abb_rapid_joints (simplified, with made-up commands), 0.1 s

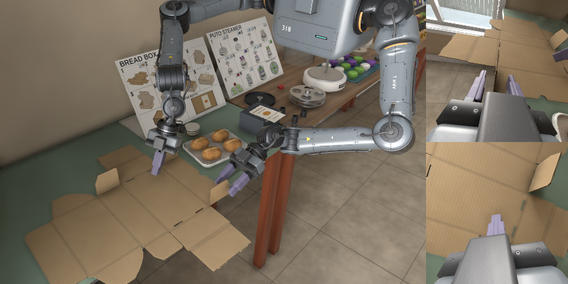R joints 81 21 -106 72 -51 -20 111, 647 -113 843, 43 5 -90, 43 -89 16, 0. L joints 35 30 -89 100 51 -54 41, 541 82 837, 89 -5 -45, -6 -100 0, 47. Torso joints 424. Camera 1133 603 1520, -59 -58 -56, -70 71 1
T_ROB_R: MoveAbsJ [81.4,20.6,-106.4,72.4,-50.7,-19.9,111.0], v10, fine, tool0;
T_ROB_R: g_MoveTo 0.0;
T_ROB_L: MoveAbsJ [35.0,30.5,-88.8,99.5,50.8,-53.8,41.0], v10, fine, tool0;
T_ROB_L: g_MoveTo 46.9;
Set_torso [423.5];

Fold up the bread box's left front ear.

T_ROB_R: MoveAbsJ [79.3,18.5,-106.1,66.8,-48.0,-18.9,109.2], v300, fine, tool0;
T_ROB_L: MoveAbsJ [34.7,28.9,-92.6,96.8,59.4,-48.8,37.6], v200, fine, tool0;
T_ROB_L: g_MoveTo 6.9;
